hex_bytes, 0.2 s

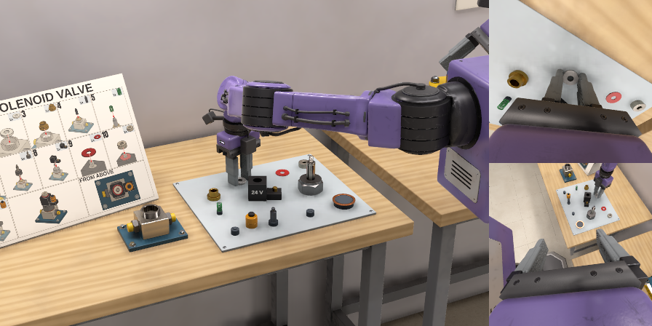R 420 609 1548, -74 67 -5, -18 -14 97, 94. L -27 922 1706, 1 100 0, 76 0 65, 30. Base. Camera 1782, -1 46 89, 100 2 0

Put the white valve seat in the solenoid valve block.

8008008008008008000008037FD7C4800800800B32800800800
